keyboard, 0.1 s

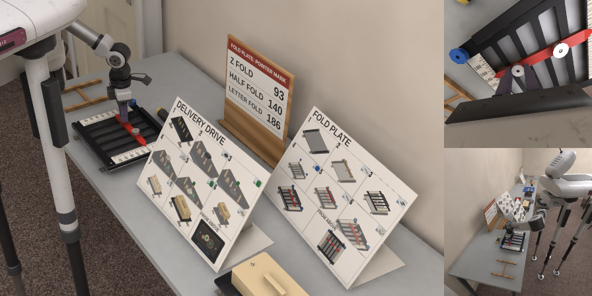R -291 1060 1567, 0 100 -1, 34 -1 -94, 25. Base. Camera 1909, 2 60 80, 100 -3 0

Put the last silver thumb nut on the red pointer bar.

> d1 e1 z15
